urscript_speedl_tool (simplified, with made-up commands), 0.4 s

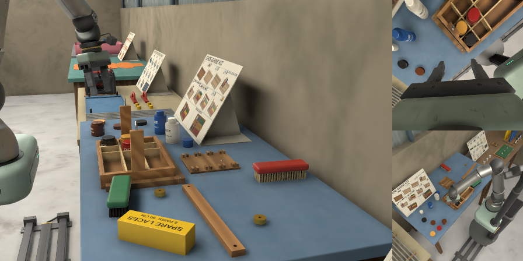R -308 244 1301, 17 98 -8, -38 -1 -92, 65. Base. Camera 441, 0 28 96, 100 0 0

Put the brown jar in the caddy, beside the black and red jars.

speedl(in_tool([-0.149, -0.134, 0.116, 0.00, -0.23, 0.00]), a=5)
rq_move(105)
set_base([0.000, 0.000, 0.000])
